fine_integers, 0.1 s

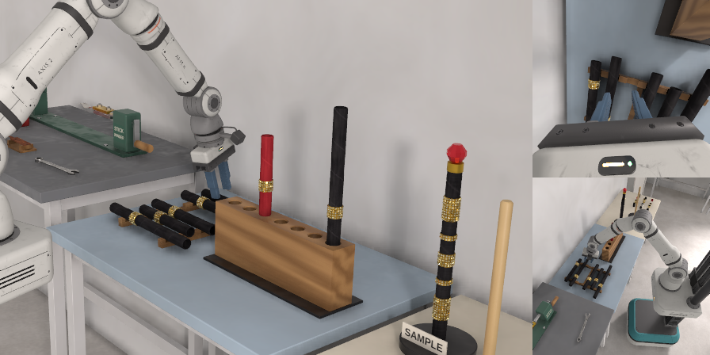R 659 -148 103, 22 -9 -97, -98 -1 -22, 37. Camera -929 -1235 720, 82 50 -29, 53 -85 3
65925,-14769,10311,-21408,21458,-3381,3742

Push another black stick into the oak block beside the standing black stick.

70676,-13845,9345,-20340,23104,-1986,3742
